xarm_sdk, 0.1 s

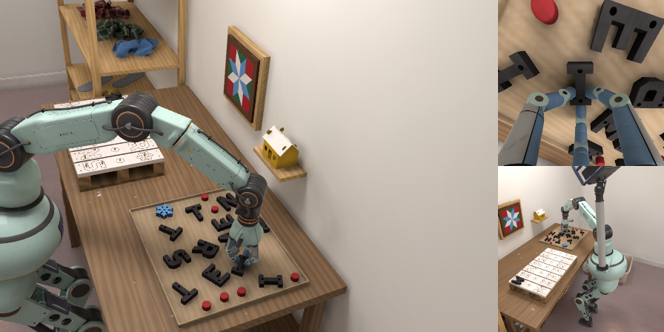R 497 -390 22, 0 0 -100, -21 98 0, 18, tips 0 -17 147, 14 7 147, -16 9 147. Base. Camera -41 -1250 1077, 42 70 -58, 88 -46 9
arm.set_servo_cartesian([496.6, -390.4, 22.0, 179.9, 0.1, -167.6])
arm.set_gripper_position(107)
arm.move_thumb(0.0, -16.9, 146.6)
arm.move_index(13.6, 7.1, 147.5)
arm.move_middle(-16.0, 9.2, 147.4)
base.move(0.0, 0.0, 0.0)

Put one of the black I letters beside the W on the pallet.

arm.set_servo_cartesian([496.7, -390.4, 21.8, 179.9, 0.1, -167.6])
arm.set_gripper_position(4)
arm.move_thumb(0.0, -5.9, 142.6)
arm.move_index(3.6, 2.1, 141.5)
arm.move_middle(-2.0, 0.3, 140.4)
